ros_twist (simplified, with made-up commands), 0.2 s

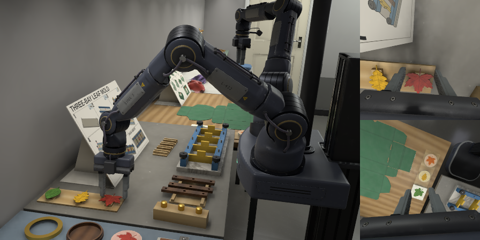R 203 -642 313, 0 0 -100, -42 91 0, 36. L 539 258 23, 0 10 -100, -100 -1 0, 60. Base. Camera 187 1147 570, 16 -94 -31, -98 -18 3

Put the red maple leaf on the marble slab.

right_twist: {linear: {x: 0.000, y: 0.000, z: 0.000}, angular: {x: 0.00, y: 0.00, z: 0.00}}
right_gripper: {position: 0.036}
left_twist: {linear: {x: -0.001, y: -0.004, z: 0.118}, angular: {x: 0.00, y: 0.00, z: 0.00}}
left_gripper: {position: 0.059}
cmd_vel: {linear: {x: 0.000, y: 0.000}, angular: {z: 0.00}}
